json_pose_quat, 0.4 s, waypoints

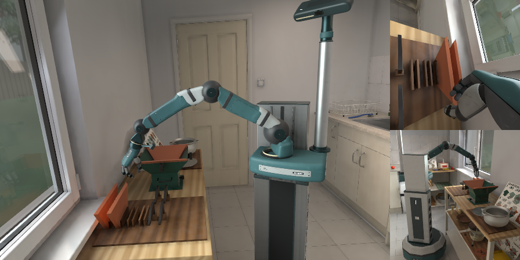R 337 -610 209, -41 -10 -91, 82 -47 -32, 23, tips 15 27 124, 21 66 126, 4 66 125. Base. Camera 1157 203 668, -85 -48 -23, -48 88 -6
{"arm": {"position": [0.337, -0.610, 0.209], "rotation": [0.065, -0.832, -0.512, 0.204], "gripper": 0.023, "thumb": [0.015, 0.027, 0.124], "index": [0.021, 0.066, 0.126], "middle": [0.004, 0.066, 0.125]}, "base": [0.000, 0.000, 0.000]}

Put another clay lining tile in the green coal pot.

{"arm": {"position": [0.400, -0.618, 0.191], "rotation": [0.013, -0.928, -0.361, 0.092], "thumb": [0.016, 0.028, 0.124], "index": [0.021, 0.066, 0.125], "middle": [0.004, 0.065, 0.125]}}
